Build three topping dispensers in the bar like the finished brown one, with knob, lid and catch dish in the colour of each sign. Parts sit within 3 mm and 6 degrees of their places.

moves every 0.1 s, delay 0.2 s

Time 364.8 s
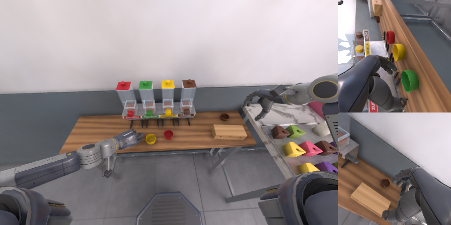C548 R589593335492600498496501600067t515505624i524587626m506587625r490541566l478539559e620583249 L448641331485570570402500479066t515494624i524413625m507413625r490460566l478461560e371572252

hold
L500499500
L501499500
hold
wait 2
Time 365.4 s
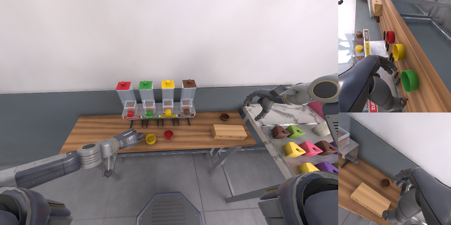C548 R589593335492600498496501600067t515505624i524587626m506587625r490541566l478539559e620583249 L449641331485570570402500479066t515494624i524413625m507413625r490460566l478461560e371572252

Lt500501500i499499500m500501500
Lt500505501i498494501m499513496
Lt500511500i495488500m498534480
Lt501515499i494485498m499538462
Lt501513498i494489497m501527460
Li496494498
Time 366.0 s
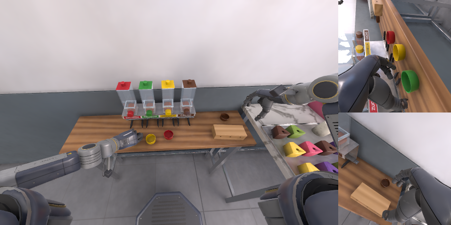C548 R589593335492600498496501600067t515505624i524587626m506587625r490541566l478539559e620583249 L449641331485570570402500479066t515505625i519401625m505446604r490460566l478461560e371572252

Lt500503499
Lm500501494
Lm500500495
hold
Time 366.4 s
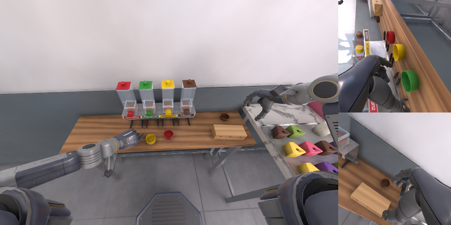C548 R589593335492600498496501600067t515505624i524587626m506587625r490541566l478539559e620583249 L449641331485570570402500479071t515512623i515394623m506457578r490460566l478461560e371572252

hold
Lt500489502i500513502
L500500499t500483502i500518502
Lt500484501
Lt500496501i500504501
